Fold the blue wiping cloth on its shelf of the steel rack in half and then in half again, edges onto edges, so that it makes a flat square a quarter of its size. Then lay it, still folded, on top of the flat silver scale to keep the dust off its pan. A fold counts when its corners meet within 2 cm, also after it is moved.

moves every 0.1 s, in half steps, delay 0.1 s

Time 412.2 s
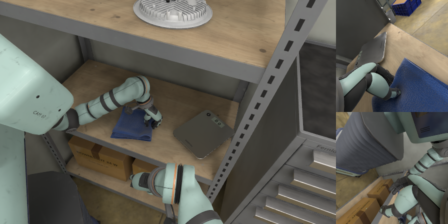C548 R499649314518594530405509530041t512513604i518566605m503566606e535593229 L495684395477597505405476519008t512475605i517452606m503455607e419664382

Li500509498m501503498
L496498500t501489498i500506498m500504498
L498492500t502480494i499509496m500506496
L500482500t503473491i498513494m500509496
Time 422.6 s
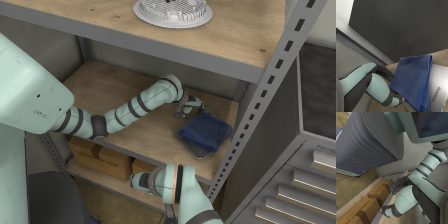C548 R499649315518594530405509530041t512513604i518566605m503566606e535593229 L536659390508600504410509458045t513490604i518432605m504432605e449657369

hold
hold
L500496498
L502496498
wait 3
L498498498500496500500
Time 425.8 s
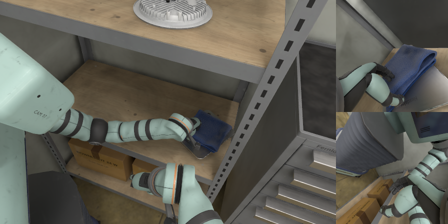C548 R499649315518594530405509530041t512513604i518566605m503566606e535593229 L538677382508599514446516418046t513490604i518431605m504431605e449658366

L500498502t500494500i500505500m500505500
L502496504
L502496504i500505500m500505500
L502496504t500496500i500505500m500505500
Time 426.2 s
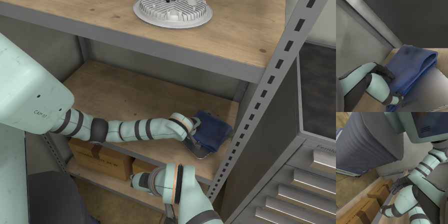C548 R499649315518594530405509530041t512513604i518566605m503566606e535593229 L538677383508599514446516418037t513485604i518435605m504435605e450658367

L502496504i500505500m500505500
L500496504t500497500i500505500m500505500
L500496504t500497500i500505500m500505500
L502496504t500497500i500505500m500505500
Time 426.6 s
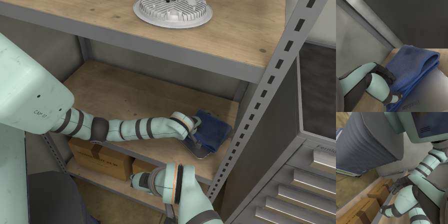C548 R499649315518594530405509530041t512513604i518566605m503566606e535593229 L539677384508599514446516418029t513482604i518441605m504441605e450657367

L502496504t500497500i500505500m500505500
L502496504t500497500i500505500m500505500
L502496504t500496500i500505500m500505500
L502496504i500505500m500505500
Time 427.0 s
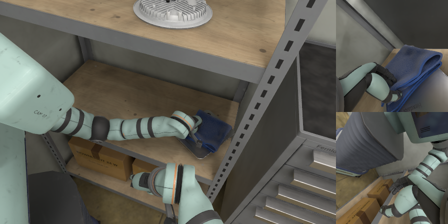C548 R499649315518594530405509530041t512513604i518566605m503566606e535593229 L539677385508599514446516418020t513479604i518446605m504446605e451657368

L502496504t500496500i500506500m500505500
L500496504t500496500i500506500m500506500
L500496504i500506500m500506500
L502496504t500496500i500507499m500506499
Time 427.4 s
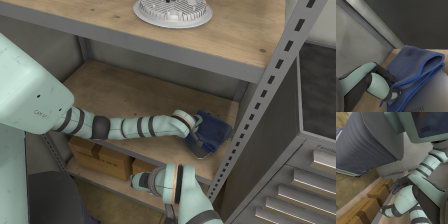C548 R499649315518594530405509530041t512513604i518566605m503566606e535593229 L540676386508599514446516418010t513475604i518453606m504452606e451656368

Lt500496500i500507499m500506499
L500498504t500495500i500506498m500506499
L500496502t500494500i500506499m500506500
Lt500497499i500502499m500502499
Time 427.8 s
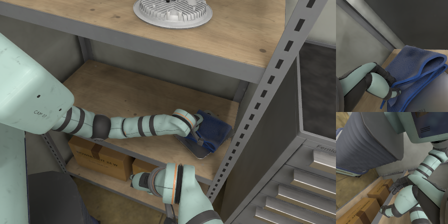C548 R499649315518594530405509530041t512513604i518566605m503566606e535593229 L541676387508599514446516418004t513474605i518458605m504457606e451656369

L498492500t500491498i499505499m500503498
L498488500t501485496i499508497m500505497
L498482500t501482495i499511496m500506497
L498478500t501483494
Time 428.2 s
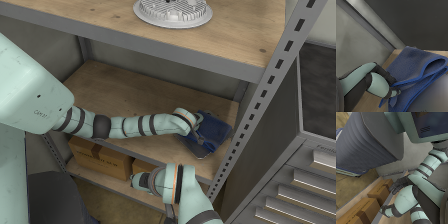C548 R499649315518594530405509530041t512513604i518566605m503566606e535593229 L541675387508599514446516418002t513473605i518459605m503458606e452655369

L498480498t501482494i497511495m501507497
L498486498i496509496
L498492500
hold
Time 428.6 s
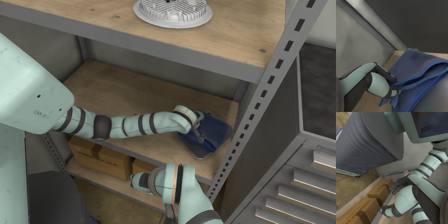C548 R499649315518594530405509530041t512513604i518566605m503566606e535593229 L541672386508599514446516418000t514473605i522461605m504459606e453655368

hold
L498488502
L496482502500500498500
L492478503
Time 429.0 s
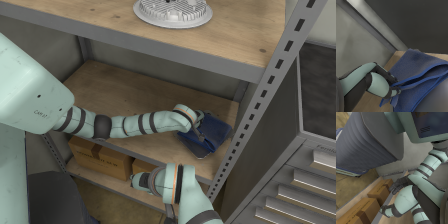C548 R499649315518594530405509530041t512513604i518566605m503566606e535593229 L541671387509599514446516418000t514473605i522461605m504459606e453655368

L489478505e501496508
L487486505500498500500e499498508
L488498503496498502500
L492510501491500505500
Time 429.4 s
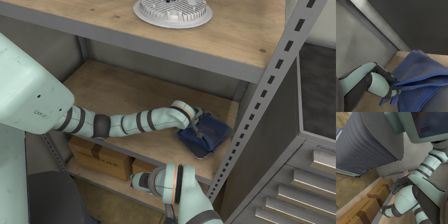C548 R499649315518594530405509530041t512513604i518566605m503566606e535593229 L538668388509599513446516417000t514473605i522461605m504459606e452655369

L496518500489500507500
L496516498489500507500
L496510500491500505500
L498504500
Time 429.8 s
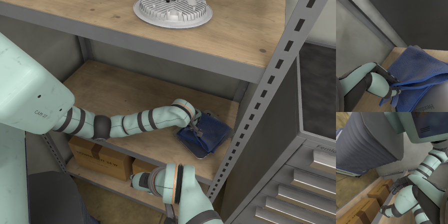C548 R499649315518594530405509530041t512513604i518566605m503566606e535593229 L538672388504600506446507416000t514473605i522461605m504459606e452655368

hold
hold
hold
L498492498500498500500
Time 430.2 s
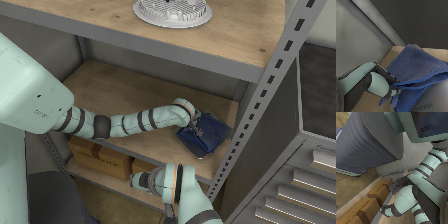C548 R499649315518594530405509530041t512513604i518566605m503566606e535593229 L538673388503600505446506416000t514473605i522461605m504459606e453655368

L498490496
L501486494500496502500e512490499
L501486492500492502500e514488501
L499496492500492500500e510490503
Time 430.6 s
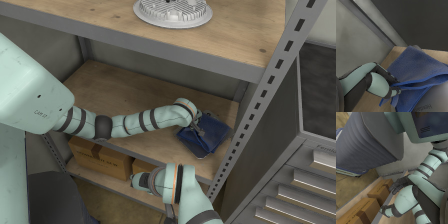C548 R499649315518594530405509530041t512513604i518566605m503566606e535593229 L538671387502600505448505415000t514473605i522461605m504459606e454655367

L499506494500494500500e506494505
L498508496500494500500
L498506496
L498502498498498500500
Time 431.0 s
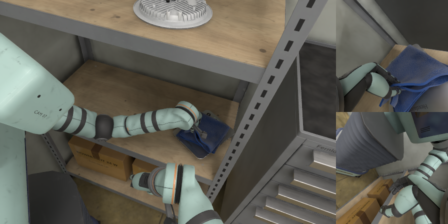C548 R499649315518594530405509530041t512513604i518566605m503566606e535593229 L538673385502600505452505412000t514473605i522461605m504459606e455654367

hold
hold
L498496498
Lt500490496i496500499m499498499
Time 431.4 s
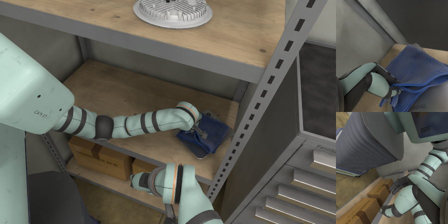C548 R499649315518594530405509530041t512513604i518566605m503566606e535593229 L538673385502600504453504412000t514473605i522461605m504459606e455654367

L496496496t499505499i497486502m499486500
L495496493t499516500i498472502m499477500
L495496493t500519500i499476500m500474500
L494498495i498481499m500483500
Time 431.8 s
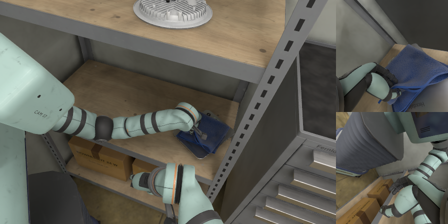C548 R499649315518594530405509530041t512513604i518566605m503566606e535593229 L538673384502600504453505412024t512480605i519443607m503443606e455654366

L494498495t500506499i499492498m500492499
L495496493
L497496494
L497496494e501496510
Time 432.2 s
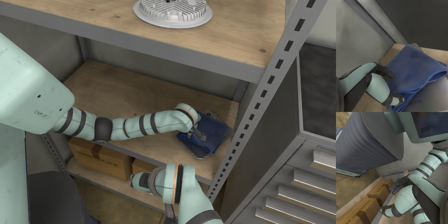C548 R499649315518594530405509530041t512513604i518566605m503566606e535593229 L537673383502600504453505412046t513490604i518431605m503431605e454655366

L495496493e500494516
L494498495e499494512
L495498493e500496504
L495496493
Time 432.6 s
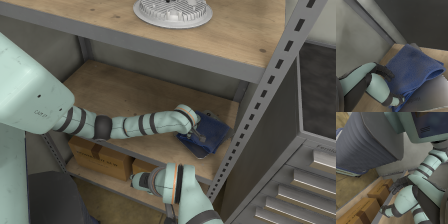C548 R499649315518594530405509530041t512513604i518566605m503566606e535593229 L536673382502600504453505412046t513490604i518431605m503431605e454655367

L495494493
L496492496
L498482498
L496470502
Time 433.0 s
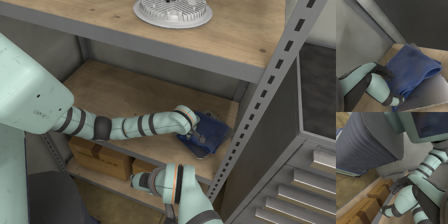C548 R499649315518594530405509530041t512513604i518566605m503566606e535593229 L536672381502600504453504412046t513490604i518431605m503431605e453655367

L487464513502506500500
L475464526502512500500
L464466539500516500500
L459468546500520498500
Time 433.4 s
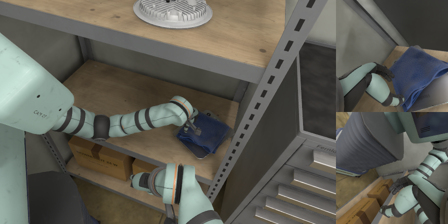C548 R499649315518594530405509530041t512513604i518566605m503566606e535593229 L532665385503600504448505415046t513490604i518431605m503431605e452655368

L466474541500516500500
L475480528500512500500
L487488513
hold
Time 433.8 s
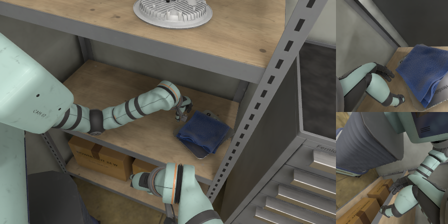C548 R499649315518594530405509530041t512513604i518566605m503566606e535593229 L526661393504600504438506421046t513490604i518431605m503431605e446656375

hold
L511498491502506498500t500497500i500503500m500503500
L526500480507514495500t500494500i500505500m500505500
L541500470509522489500i500505500
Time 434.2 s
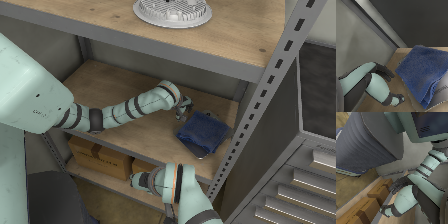C548 R499649315518594530405509530041t512513604i518566605m503566606e535593229 L528661392505600505436507424044t513489604i518432605m503432605e446656376

L552500461509528485500t500499500i500501500m501500500
L556502459509532485500t500496500i500503500m500501500
L556504457509532485500t500499500i500501500m500502500
L556504459509532485500t500498500m500501500
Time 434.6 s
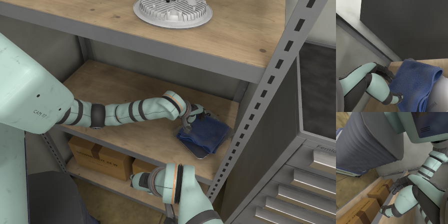C548 R499649315518594530405509530041t512513604i518566605m503566606e535593229 L540662384516598511423519440036t513484604i518436605m503435605e447653379

L556508459509530485500t500493499i500505500m500503500
L554516463509526487500t500499500i500500501m500501500
L547524468507524489500t500495500i500503500m500502500
L532528479505516490500t500504501i500499500m500500501
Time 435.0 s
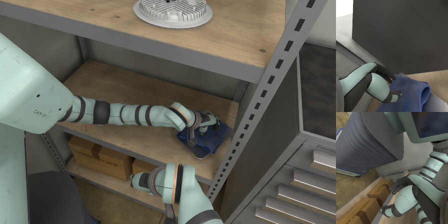C548 R499649315518594530405509530041t512513604i518566605m503566606e535593229 L553665375528595513414531459030t513480604i518438605m503437605e451650381

L517528488503508494500i500499500m500500501e506496501
L507528493m500499500
L500526498
L498518500
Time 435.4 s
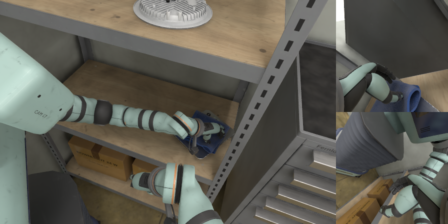C548 R499649315518594530405509530041t512513604i518566605m503566606e535593229 L557672373531594514413534464033t513483605i518437605m503437606e452649381

hold
L498486500
L494470501
L479466512500492500500
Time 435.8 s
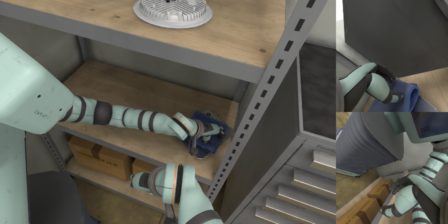C548 R499649315518594530405509530041t512513604i518566605m503566606e535593229 L557672373531594513413534464034t513484605i518437605m503437605e451649380

L464474525498482502500
L449486533498474502500
L438494538500468502500e470524497
L438502538500468504500
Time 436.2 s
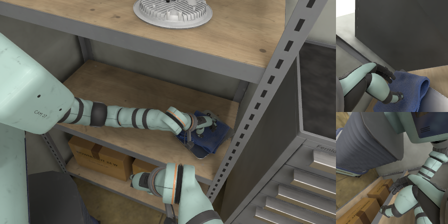C548 R499649315518594530405509530041t512513604i518566605m503566606e535593229 L548668379529594517419533451034t513484605i518437605m503437605e447652381

L446506535500472504500
L466514523500482502500
L485522511
L494522501500496500500
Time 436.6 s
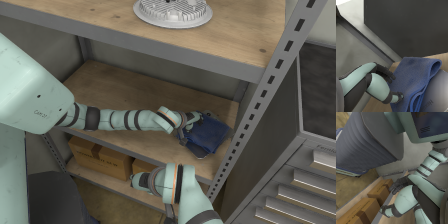C548 R499649315518594530405509530041t512513604i518566605m503566606e535593229 L538671385524595520428531438034t513484605i518437605m503437605e441657379

L498516500
L498502498
L498484500
L494472503498494504500
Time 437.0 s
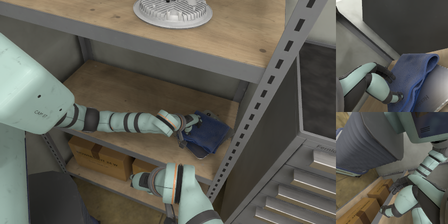C548 R499649315518594530405509530041t512513604i518566605m503566606e535593229 L538674386523595521429531437034t513484605i518437605m503437605e440658379

L489470509493486505500
L483478514491478507500e520498482
L478488520489472509500e522500476
L476490522487468511500e525500470
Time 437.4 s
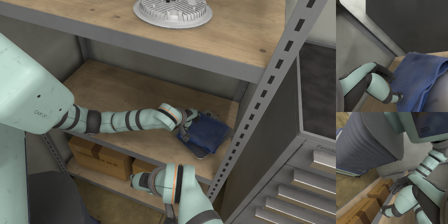C548 R499649315518594530405509530041t512513604i518566605m503566606e535593229 L535669388517597518436524427034t513484605i518437605m503437605e443658376

L476492520487468511500
L480494516491474509500
L485494511493482505500
L491496505498490504500
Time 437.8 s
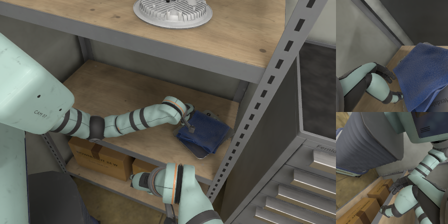C548 R499649315518594530405509530041t512513604i518566605m503566606e535593229 L531668392507599512451513414034t513484605i518437605m503437605e447658369

hold
hold
hold
L497500490
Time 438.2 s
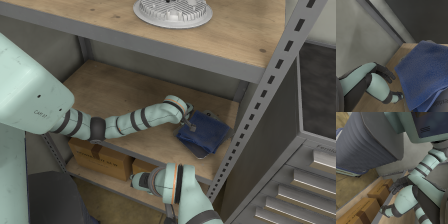C548 R499649315518594530405509530041t512513604i518566605m503566606e535593229 L530669393505599511454512412034t513484605i518437605m503437605e448658368

L496504480
L495512469
L493518465498502498500e490506495
L494520475e491504505
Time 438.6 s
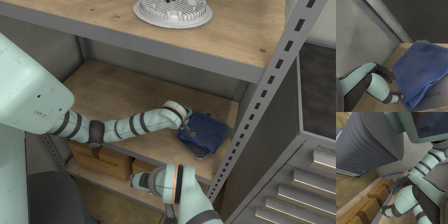C548 R499649315518594530405509530041t512513604i518566605m503566606e535593229 L529671388505599511453512412034t513484605i518437605m503437605e447660365

L497518488500500500500e495502506
L498516496
L498510500
hold
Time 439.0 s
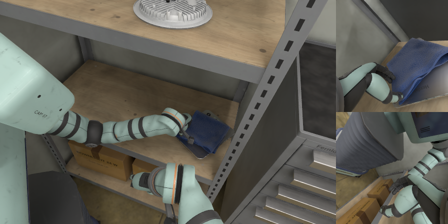C548 R499649315518594530405509530041t512513604i518566605m503566606e535593229 L529675385506599511453512413034t513484605i518437605m503437605e445661366

hold
hold
L500498502t500494500i500505500m500505500
hold
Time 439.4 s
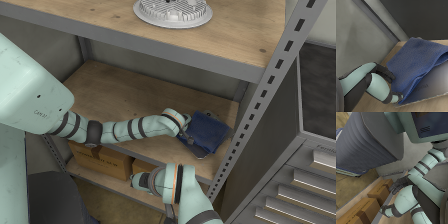C548 R499649315518594530405509530041t512513604i518566605m503566606e535593229 L529676385506599511453512413034t513484605i518437605m503437605e445661366

L502496504t500494500i500505500m500505500
L502496504t500495500i500505500m500505500
L500498504t500495500i500505500m500505500
L500498504i500505500m500505500
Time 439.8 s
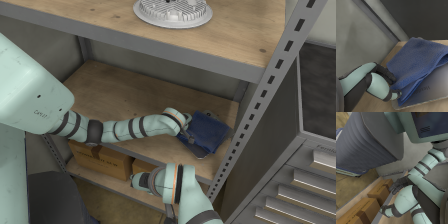C548 R499649315518594530405509530041t512513604i518566605m503566606e535593229 L530676386506599511453512413021t513477605i518444605m503443605e445661367

L502498504t500495500i500506500m500505500
L502498504t500495500i500506500m500505500
L500496504t500495500i500506500m500505500
L500496504t500494500i500507500m500505500
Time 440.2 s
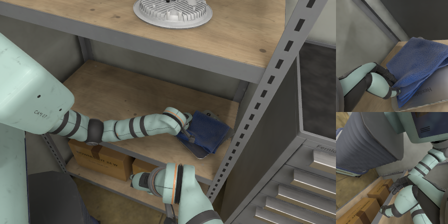C548 R499649315518594530405509530041t512513604i518566605m503566606e535593229 L530676387506599511453512413010t513472605i518450606m503449606e446660367

L500498504t500494500i500507500m500506500
L502498504t500493499i500508498m500506499
L502496504t500491499i499509497m500507499
L500496504t501495499m500507499
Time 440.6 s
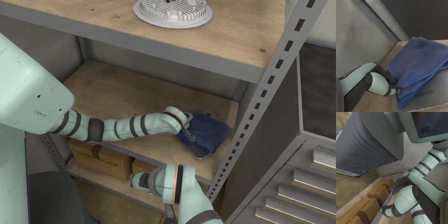C548 R499649315518594530405509530041t512513604i518566605m503566606e535593229 L531676388506599511453512413004t512471606i519454606m503454606e446660368

Li499503499m500507499
Lt501491498m500503498
L498494500t501486496i499506498m501504497
L498490498t502481495i499509497m501505497
